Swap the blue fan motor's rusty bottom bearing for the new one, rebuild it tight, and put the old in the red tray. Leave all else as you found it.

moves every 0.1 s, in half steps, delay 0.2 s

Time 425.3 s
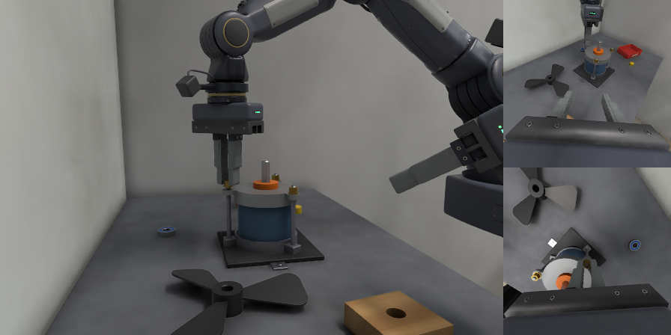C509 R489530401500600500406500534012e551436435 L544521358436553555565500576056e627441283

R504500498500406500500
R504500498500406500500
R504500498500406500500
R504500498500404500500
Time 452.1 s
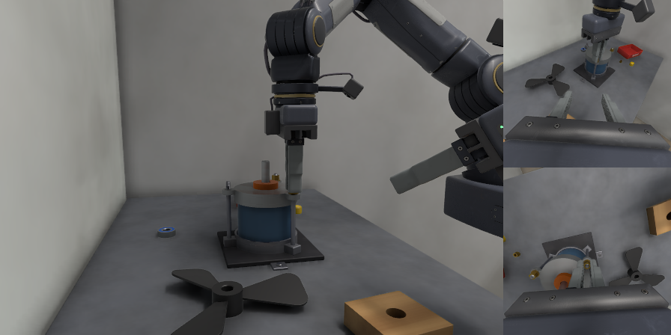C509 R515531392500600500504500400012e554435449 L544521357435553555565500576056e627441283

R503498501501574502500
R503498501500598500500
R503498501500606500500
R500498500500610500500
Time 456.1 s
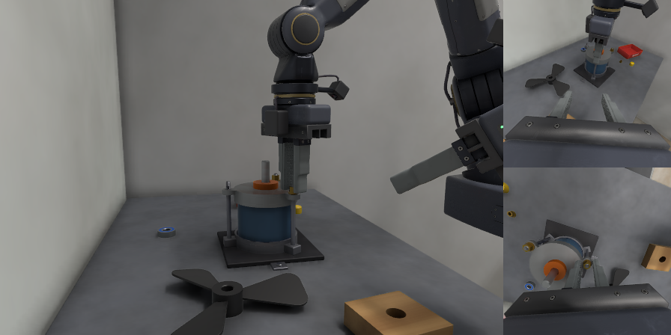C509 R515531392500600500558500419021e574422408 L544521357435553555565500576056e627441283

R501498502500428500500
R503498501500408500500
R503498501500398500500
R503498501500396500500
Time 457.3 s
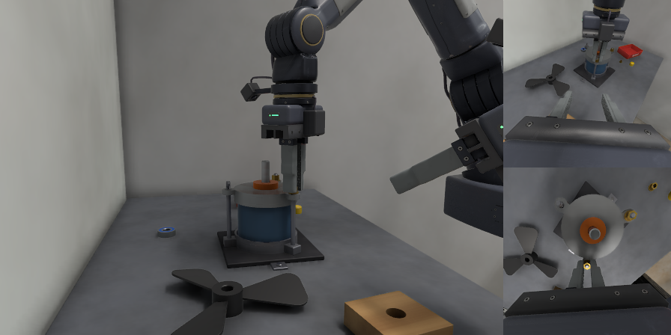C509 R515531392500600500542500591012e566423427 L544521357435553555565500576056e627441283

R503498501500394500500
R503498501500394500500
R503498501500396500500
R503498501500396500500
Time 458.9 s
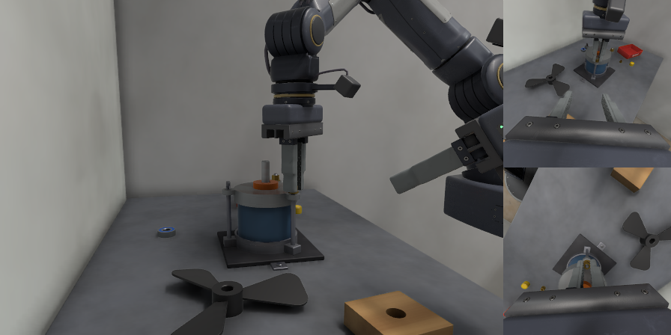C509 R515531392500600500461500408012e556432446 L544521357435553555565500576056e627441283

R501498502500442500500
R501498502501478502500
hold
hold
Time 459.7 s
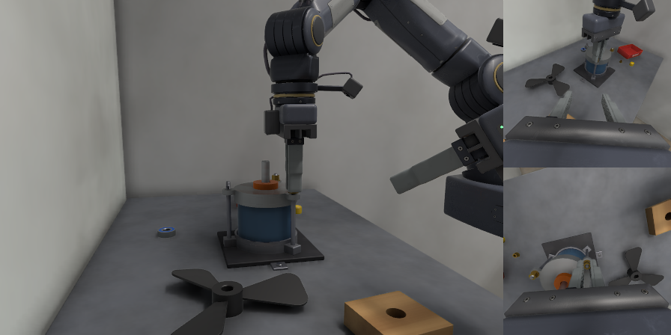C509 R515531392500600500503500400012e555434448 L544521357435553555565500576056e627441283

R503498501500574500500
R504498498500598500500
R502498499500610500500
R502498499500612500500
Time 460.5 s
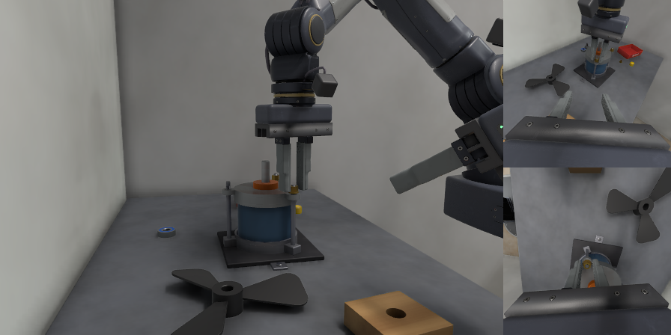C509 R515531392500600500403500477021e559429441 L544521357435553555565500576056e627441283

R503500501500612500500
R503500501500608500500
R500498500500610500500
R500498500500610500500
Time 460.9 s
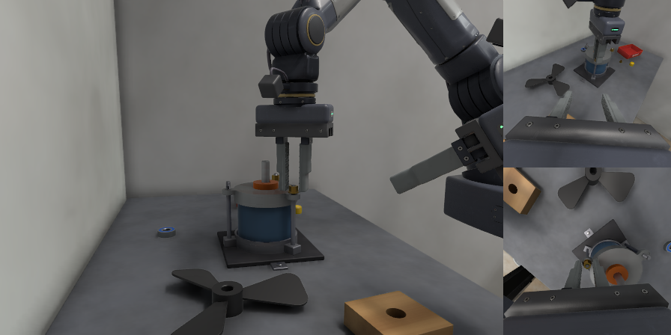C509 R516531392500600500417500556021e561426436 L544521357435553555565500576056e627441283

R503498501500610500500
R503498501500610500500
R501498502500612500500
R502498499500608500500
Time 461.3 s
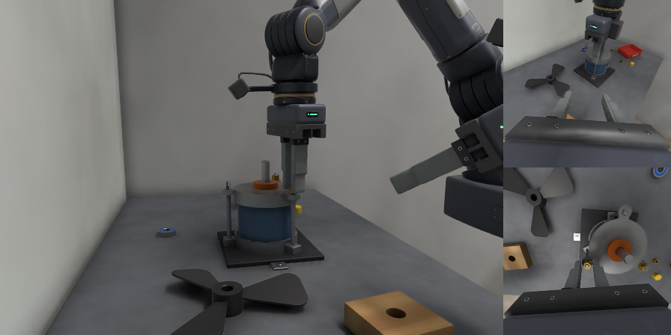C509 R515531392500600500487500599021e564424430 L544521357435553555565500576056e627441283

R502498499500610500500
R503500501500610500500e507496477
R501500502500608500500
R501498502500610500500
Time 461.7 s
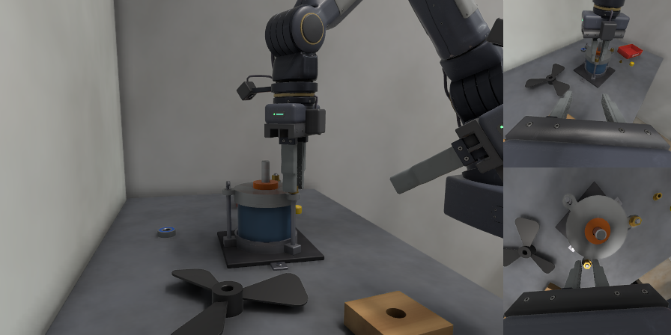C509 R515531392500600500564500577021e567423425 L544521357435553555565500576056e627441283

R502498499500610500500
R502498499500610500500
R503500501501610502500
R503498501501602502500
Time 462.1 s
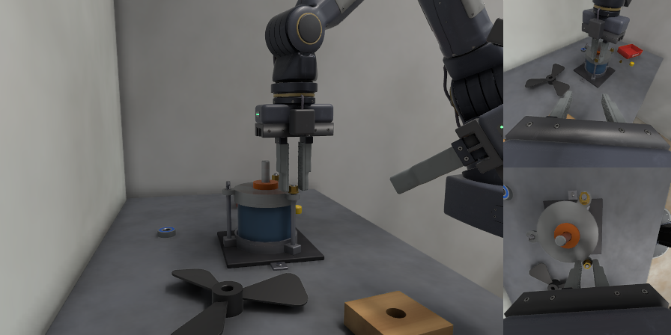C509 R515531391500600500600500503021e570422418 L544521357435553555565500576056e627441283

R503498501500564500500
hold
hold
hold
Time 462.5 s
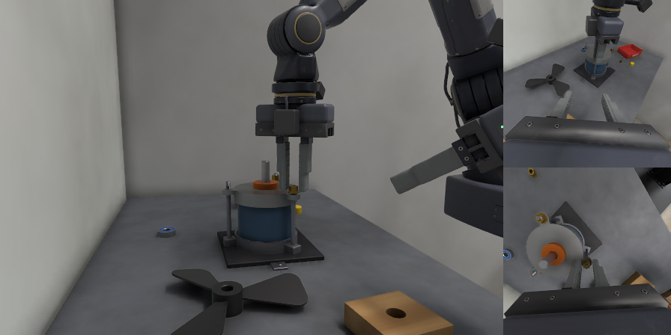C509 R515531392500600500589500455021e572422413 L544521357435553555565500576056e627441283

R501498502500496500479
R501498502500492500500
R501498502500474500500
R503500501500454500500
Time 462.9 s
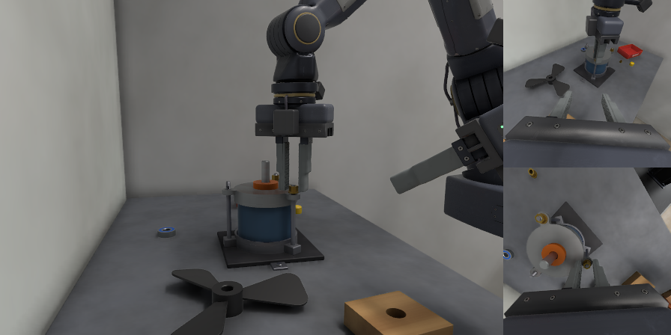C509 R515531392500600500591500458021e572422413 L544521357435553555565500576056e627441283

R503500501500426500500
R503500501500402500500
R503500501498392501500
R503500501498388501500
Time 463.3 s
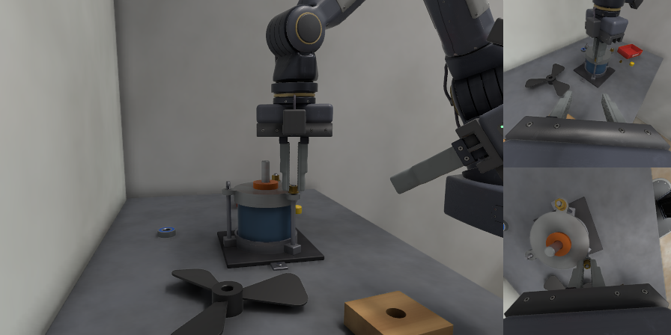C509 R515531392500600500600500510012e570422418 L544521357435553555565500576056e627441283

R503500501500390500500
R503500501500390500500
R503500501500390500500
R503500501499392498500
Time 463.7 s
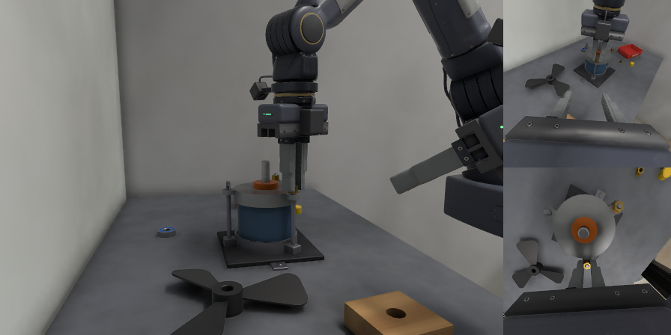C509 R515531392500600500559500581012e567423425 L544521357435553555565500576056e627441283

R503500501499392498500
R503500501500388500500
R503500501500388500500
R503500501500392500500
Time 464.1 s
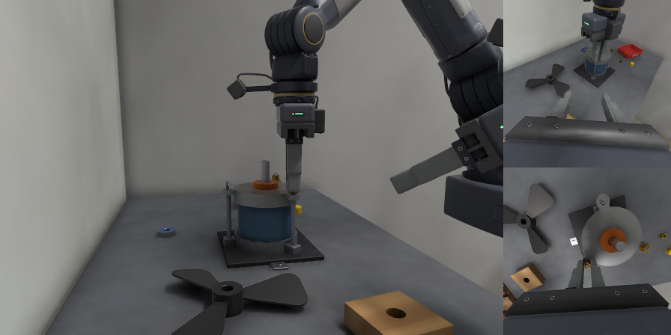C509 R515531392500600500479500598012e564424431 L544521357435553555565500576056e627441283

R503500501500390500500
R503500501500390500500
R503500501500390500500
R503500501500388500500
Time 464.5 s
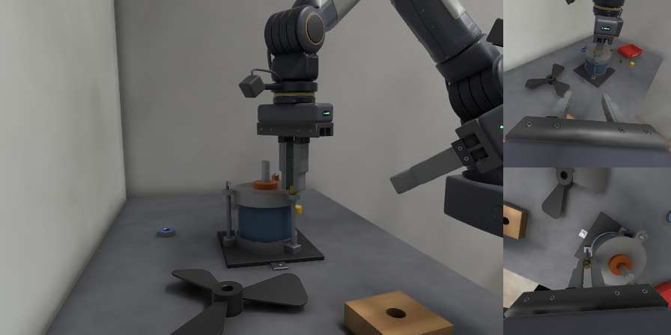C509 R515531391500600500414500551012e561426436 L544521357435553555565500576056e627441283

R503500501500390500500
R503500501500390500500e483518525
R503500501500390500500
R503500501500390500500
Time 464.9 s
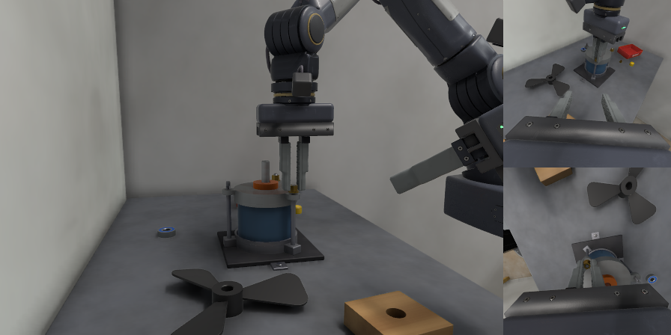C509 R515531391500600500405500470012e558429442 L544521357435553555565500576056e627441283

R501500502500390500500
R501500502500390500500
R501500502500390500500
R501500502500400500500
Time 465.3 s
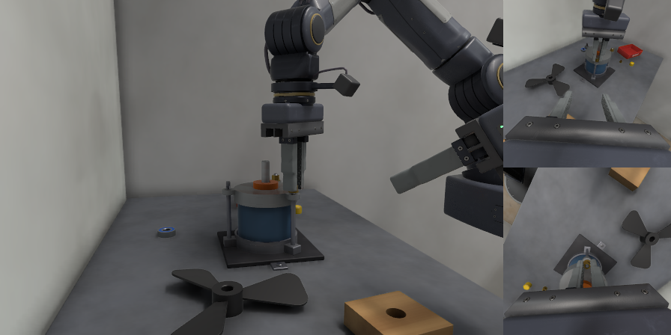C509 R515530392500600500459500409012e556432446 L544521357435553555565500576056e627441283

R501500502500436500500
R501500502500478500500
R501500502500496500500
hold
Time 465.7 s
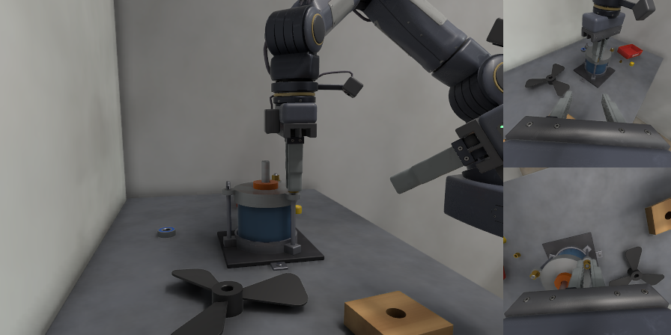C509 R515530392500600500506500400012e554434449 L544521357435553555565500576056e627441283

R501500502500502500510
R501500502500504500508
R501500502500508500500
R501500502500526500500
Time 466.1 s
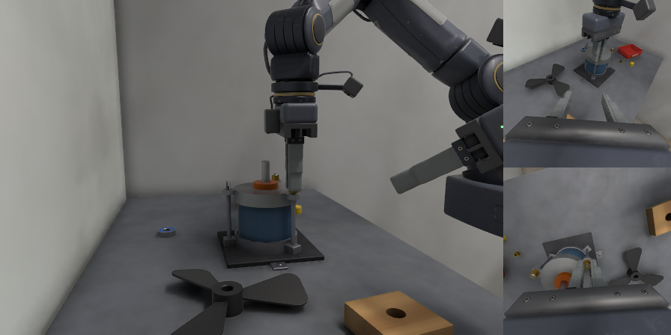C509 R515530392500600501506501400012e554434448 L544521357435553555565500576056e627441283

R502498499498548501500
R504496498498574501500
R504498498500598500500
R502498499500608500500
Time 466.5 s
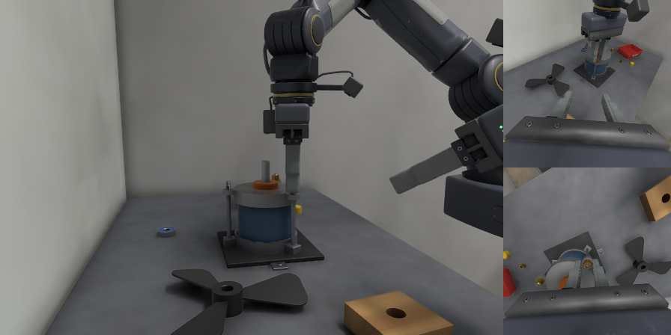C509 R515531392500600500471500404020e556433447 L544521357435553555565500576056e627441283

R502498499500610500500
R503498501500610500500
R503498501500610500500
R503498501500612500500e507492481
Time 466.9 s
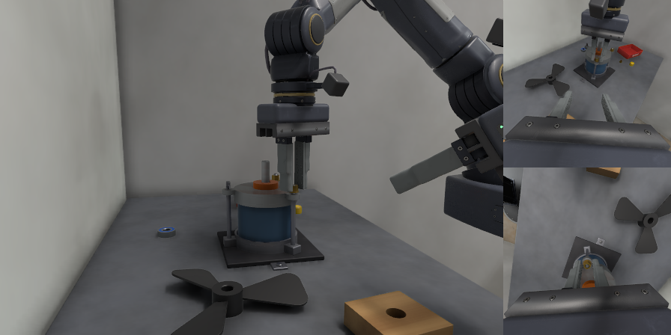C509 R515531392500600500410500456020e558429442 L544521357435553555565500576056e627441283

R502500499500610500500
R500500500500610500500
R501498502500610500500
R503498501500610500500
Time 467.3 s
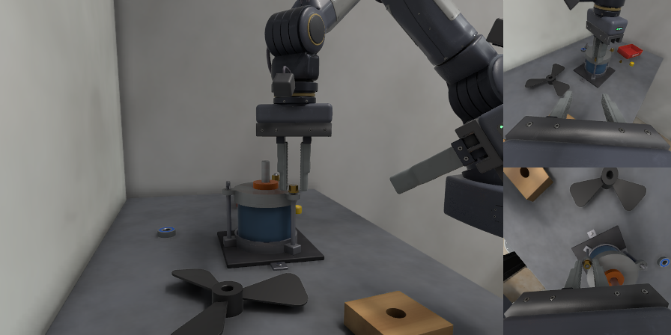C509 R515531392500600500407500538020e560427438 L544521357435553555565500576056e627441283

R503498501500608500500
R503498501500610500500
R502498499500610500500
R502498499500608500500
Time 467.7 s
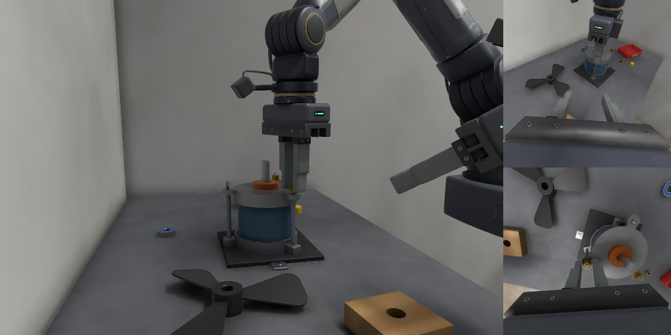C509 R515531392500600500467500594020e563424432 L544521357435553555565500576056e627441283

R501498502500610500500
R501500502500610500500
R503500501500608500500
R502498499500608500500
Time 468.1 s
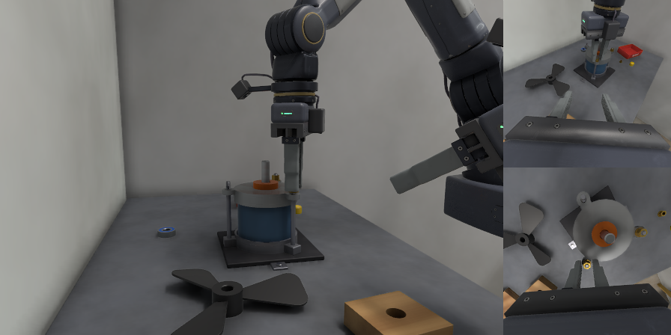C509 R515531392500600500548500588020e566423426 L544521357435553555565500576056e627441283

R502498499500610500500
R501498502500610500500
R501498502500612500500
R503500501501610502500e511500471
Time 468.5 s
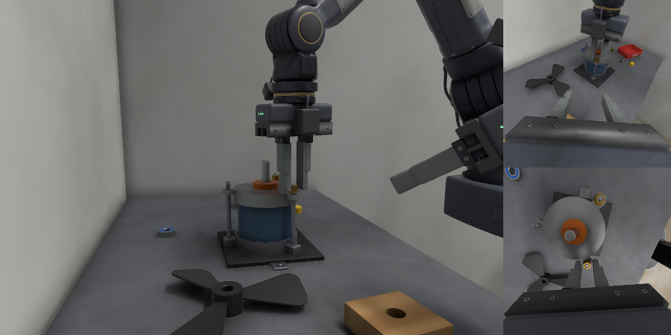C509 R515530392500600500597500524020e569422419 L544521357435553555565500576056e627441283

R502500499501602502500
R503498501500562500500
R501498502500520500500
hold
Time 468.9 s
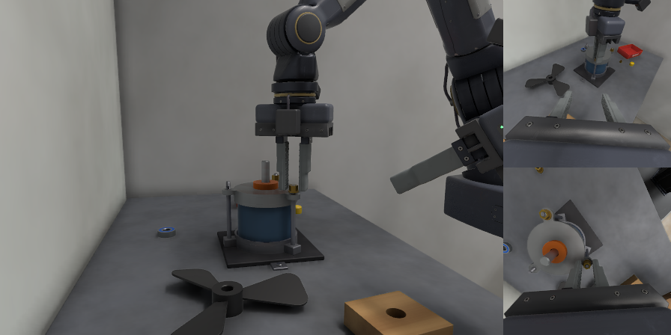C509 R515531391500600500590500457020e572422414 L544521357435553555565500576056e627441283

hold
R503498501500498500480
R503498501500492500500
R502498499500474500500
R502500499500454500500
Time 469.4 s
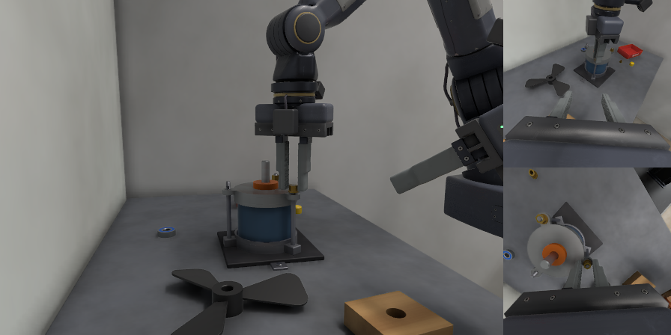C509 R515530392500600500590500457020e572422414 L544521357435553555565500576056e627441283

R501500502500424500500
R503500501498400501500
R501500502500394500500
R501500502500390500500
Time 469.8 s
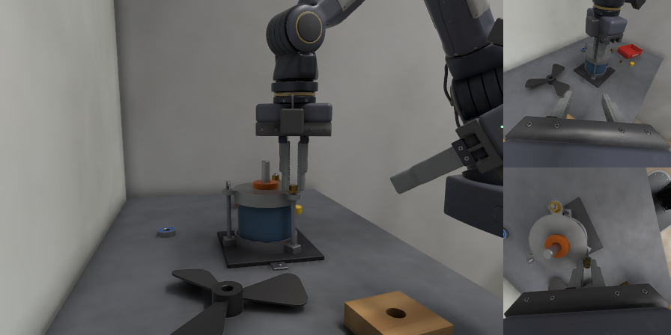C509 R515530391500600500600500500013e570422419 L544521357435553555565500576056e627441283

R501500502500390500500
R501500502500388500500
R501500502500392500500
R501500502500390500500
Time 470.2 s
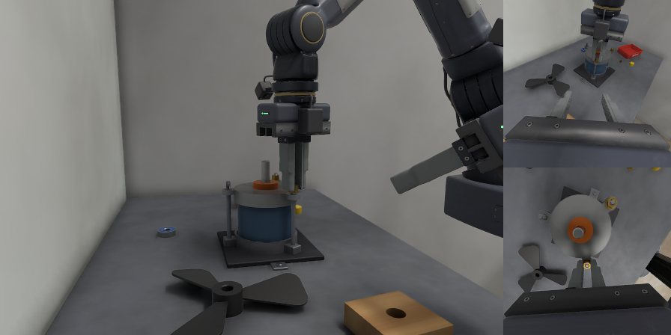C509 R515530391500600500567500574013e567423426 L544521357435553555565500576056e627441283

R501500502500388500500
R501500502500392500500
R501500502500390500500
R501500502500390500500
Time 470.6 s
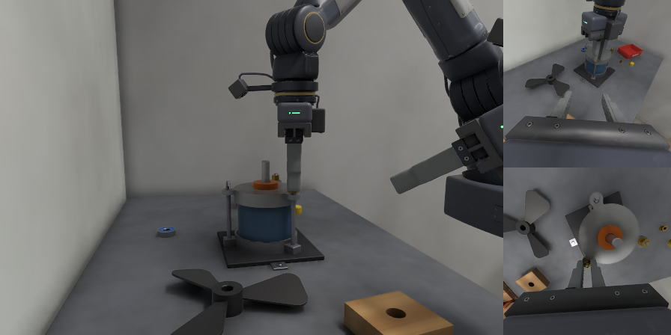C509 R515530392500600500490500599013e564424432 L544521357435553555565500576056e627441283

R501500502500390500500
R502500499500390500500
R502500499500390500500
R502500499500388500500
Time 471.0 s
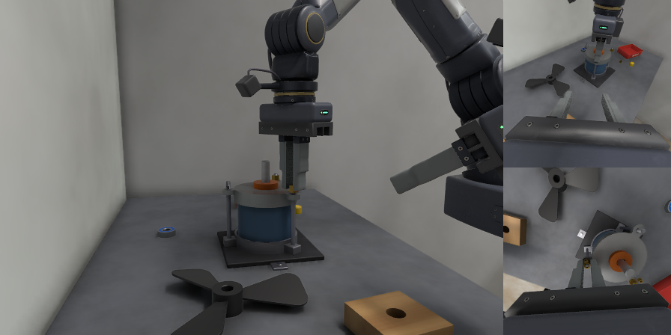C509 R515530392500600500420500560013e561426437 L544521357435553555565500576056e627441283

R503500501500388500500
R503500501500390500500
R503500501500392500500
R503500501500392500500
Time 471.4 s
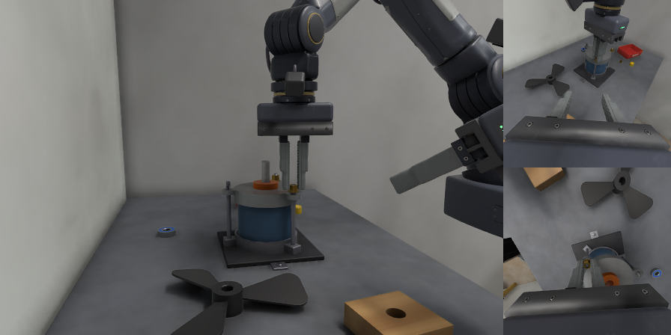C509 R515530392500600500402500480013e559429442 L544521357435553555565500576056e627441283

R503500501500388500500
R503500501500388500500e485522524
R503500501500392500500
R503500501500396500500
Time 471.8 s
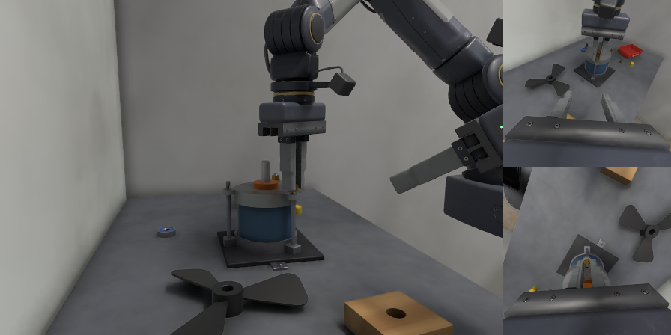C509 R515530392500600500449500414013e556432446 L544521357435553555565500576056e627441283

R503500501500434500500
hold
R503500501500498500500
hold
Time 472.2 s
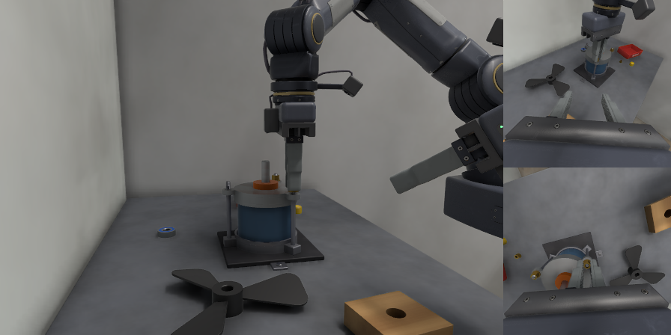C509 R515530392500600500506500400013e554435449 L544521357435553555565500576056e627441283

R503500501500500500510
R503500501500502500508
R503500501500508500500
R503498501500526500500
R502498499500548500500
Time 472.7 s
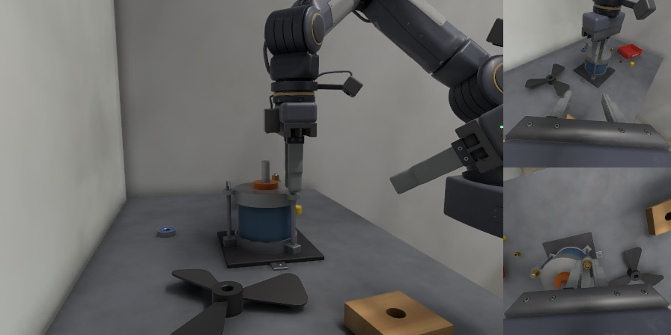C509 R515530392500600500504500400021e554435449 L544521357435553555565500576056e627441283

R502498499500576500500
R500498500501598502500
R500498500501606502500
R503498501500612500500
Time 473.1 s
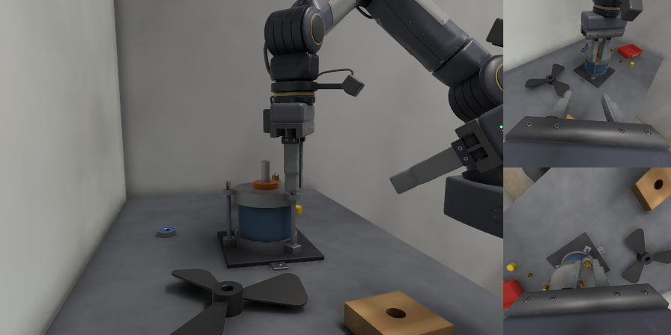C509 R515530392500600500453501412021e556432446 L544521357435553555565500576056e627441283

R503498501500612500500
R502498499500612500500
R502498499500612500500
R503498501500610500500
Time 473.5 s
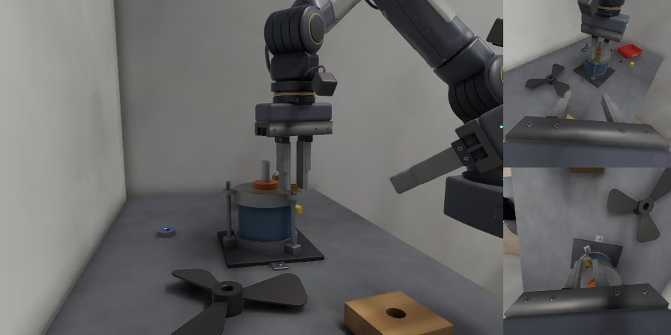C509 R515530392500600500403500476021e559429441 L544521357435553555565500576056e627441283

R503498501500608500500
R502498499500612500500
R502498499500610500500
R501498502500610500500e507492481
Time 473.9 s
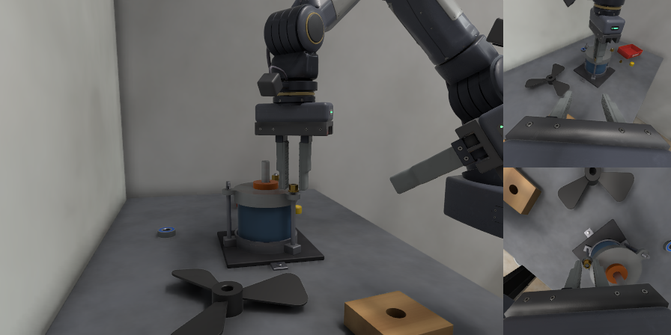C509 R515530392501600500417501556021e562426436 L544521357435553555565500576056e627441283

R501500502500610500500
R503500501500610500500
R502498499500610500500
R502498499500610500500
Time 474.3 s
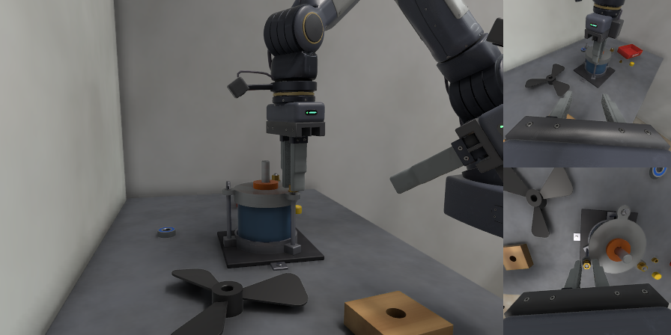C509 R515530392500600500486500599021e564424431 L544521357435553555565500576056e627441283

R503498501500612500500
R503500501500610500500
R501500502500610500500
R501498502500610500500
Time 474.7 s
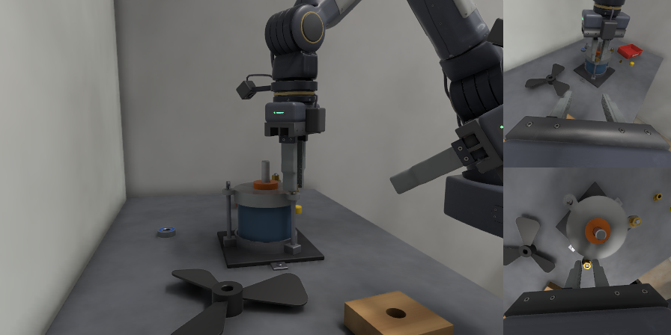C509 R515530392500600499565500576021e567422425 L544521357435553555565500576056e627441283

R503498501500610500500
R503498501500610500500
R503500501500610500500
R502500499500602500500e510502469
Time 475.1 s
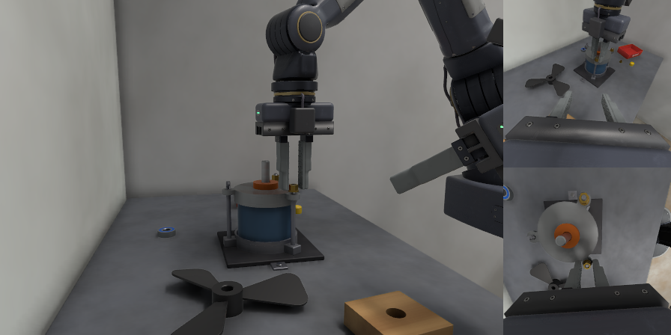C509 R515530392500600500600500504021e570422418 L544521357435553555565500576056e627441283

R500498500500564500500
R501498502500522500500
hold
hold
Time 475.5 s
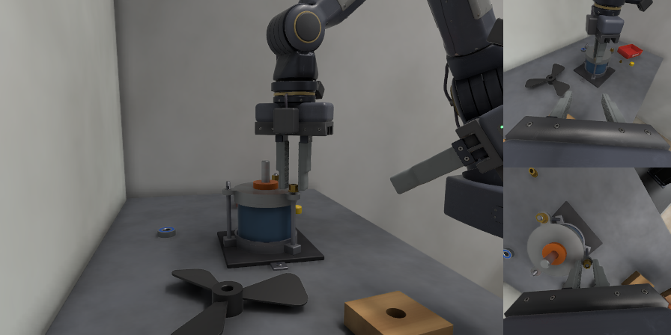C509 R515530392500600500589500455021e572422414 L544521357435553555565500576056e627441283

R503498501500496500479
R503498501500490500500
R503498501500474500500
R501500502500454500500
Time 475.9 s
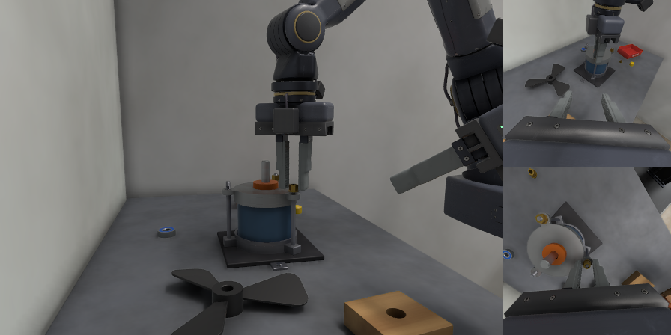C509 R515530392500600500591500459021e572422414 L544521357435553555565500576056e627441283

R503500501500426500500
R503500501500402500500
R503500501500390500500
R503500501500392500500
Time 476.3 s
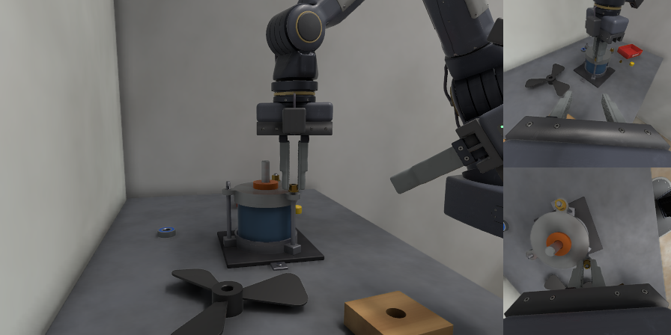C509 R515530392500600500599500511013e570422419 L544521357435553555565500576056e627441283

R503500501500390500500
R503500501500390500500
R503500501500388500500
R503500501500392500500
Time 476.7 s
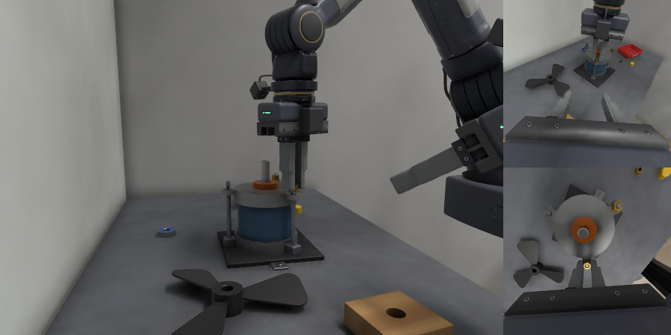C509 R515530392500600500559500581013e567423426 L544521357435553555565500576056e627441283

R503500501500392500500
R503500501500390500500
R503500501500390500500
R503500501500392500500
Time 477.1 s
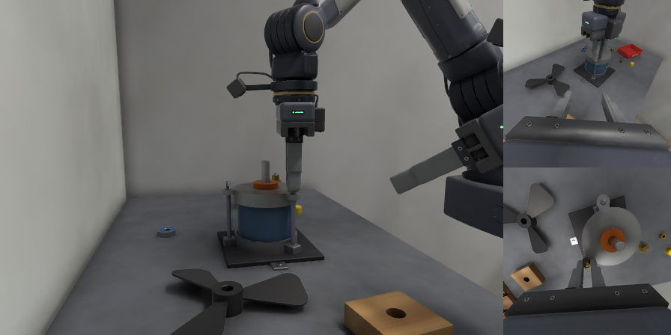C509 R515530392500600500479500598013e564424431 L544521357435553555565500576056e627441283

R503500501500388500500
R503500501500388500500
R503500501500392500500
R503500501500392500500e482516528
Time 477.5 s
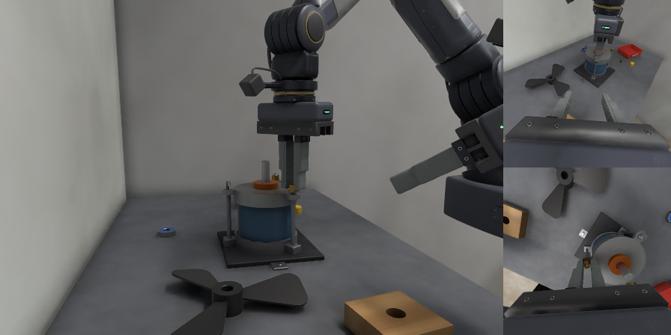C509 R515530392500600500413500550013e561426437 L544521357435553555565500576056e627441283

R503500501500388500500
R503500501500390500500
R503500501500392500500
R503500501500392500500
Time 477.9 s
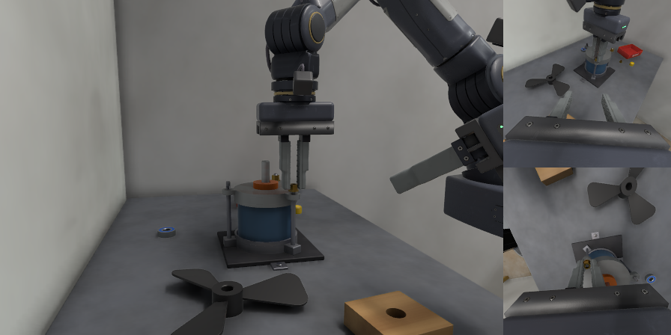C509 R515530392500600500405500469013e558429442 L544521357435553555565500576056e627441283

R503500501500390500500
R503500501500390500500
R501500502500392500500
R501500502500398500500
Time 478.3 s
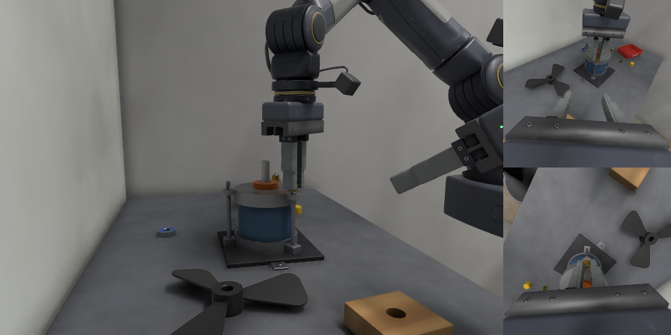C509 R515530392500600500458500409013e556432447 L544521357435553555565500576056e627441283

R501500502500438500500
R501500502500476500500
hold
hold
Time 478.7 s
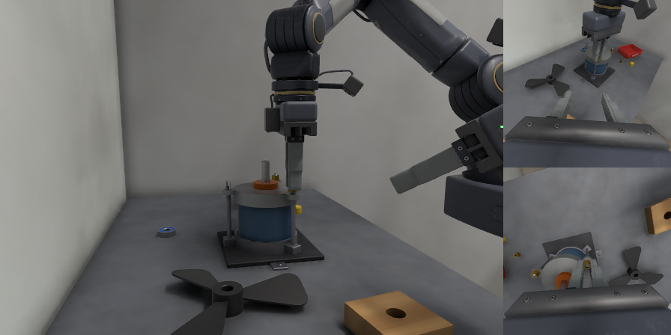C509 R515530392500600500507500400013e554434449 L544521357435553555565500576056e627441283

R503500501500504500510
R503500501500510500508
R503500501500526500500
R501500502500546500500
